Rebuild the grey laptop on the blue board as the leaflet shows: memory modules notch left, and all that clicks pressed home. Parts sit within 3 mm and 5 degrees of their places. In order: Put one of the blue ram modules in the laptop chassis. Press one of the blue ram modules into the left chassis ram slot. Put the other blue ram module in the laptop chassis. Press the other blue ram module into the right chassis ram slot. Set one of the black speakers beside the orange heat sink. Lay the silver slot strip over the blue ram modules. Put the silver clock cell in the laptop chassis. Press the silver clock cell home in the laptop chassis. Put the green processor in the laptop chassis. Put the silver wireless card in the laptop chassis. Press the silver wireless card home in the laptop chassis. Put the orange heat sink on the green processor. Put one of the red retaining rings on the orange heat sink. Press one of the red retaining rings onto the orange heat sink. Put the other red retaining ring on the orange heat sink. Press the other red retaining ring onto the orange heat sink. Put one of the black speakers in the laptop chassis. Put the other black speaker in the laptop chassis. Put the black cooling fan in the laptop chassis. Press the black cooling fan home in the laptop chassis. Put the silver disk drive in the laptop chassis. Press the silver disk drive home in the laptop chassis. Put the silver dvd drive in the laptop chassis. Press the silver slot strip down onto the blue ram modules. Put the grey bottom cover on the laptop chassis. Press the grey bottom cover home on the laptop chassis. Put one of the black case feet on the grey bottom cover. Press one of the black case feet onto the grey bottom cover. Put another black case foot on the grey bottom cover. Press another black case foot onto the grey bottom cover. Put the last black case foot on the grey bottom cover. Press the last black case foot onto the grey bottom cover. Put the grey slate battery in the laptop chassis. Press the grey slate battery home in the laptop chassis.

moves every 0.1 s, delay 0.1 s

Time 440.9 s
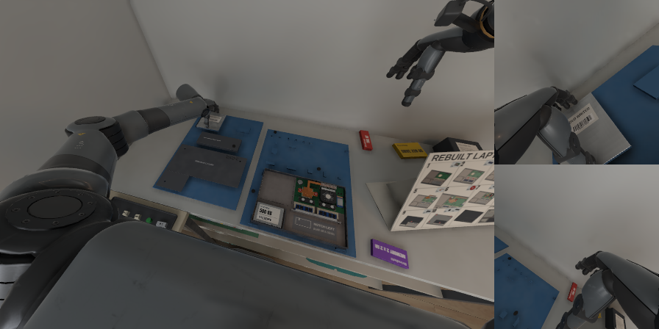C557 R588557343500600500526500597096t517487622i529606623m506607625r482607621e620545247 L447646416500600500474500403096t517508621i529394622m506389622r481386617e409572313 E515557

L500491500t500511496
hold
Lm500499500
hold
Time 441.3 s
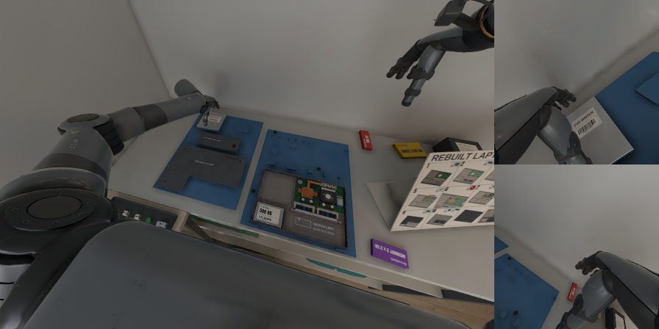C557 R588557343500600500526500597096t517487622i529606623m506607625r482607621e620545247 L448642417500600500474500403096t517520618i530386619m506385620r481385617e408570313 E515557

hold
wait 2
R498501501500500501500
R492503503501500504500
R484505506501501509500
